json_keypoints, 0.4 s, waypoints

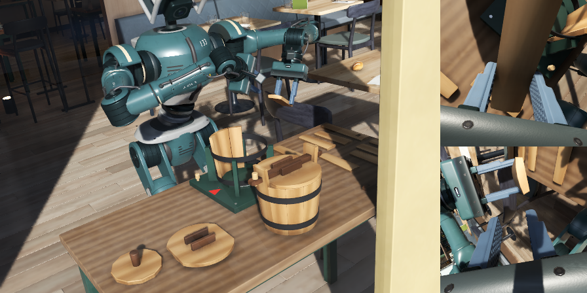R 393 67 318, -28 77 -58, 20 -54 -82, 30. L 372 188 228, 18 -46 -87, -88 -48 7, 40. Base. Camera 1504 -810 756, -77 49 -41, 58 81 -11
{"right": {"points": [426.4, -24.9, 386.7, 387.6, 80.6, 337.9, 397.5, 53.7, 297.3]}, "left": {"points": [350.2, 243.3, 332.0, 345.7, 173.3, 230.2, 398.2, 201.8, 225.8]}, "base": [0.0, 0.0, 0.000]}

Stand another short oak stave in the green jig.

{"right": {"points": [425.9, -24.0, 386.6, 387.0, 81.2, 337.3, 397.2, 54.3, 296.8]}, "left": {"points": [326.5, 245.3, 340.5, 340.2, 177.4, 241.9, 360.1, 184.8, 241.9]}, "base": [-0.5, 0.3, 0.000]}
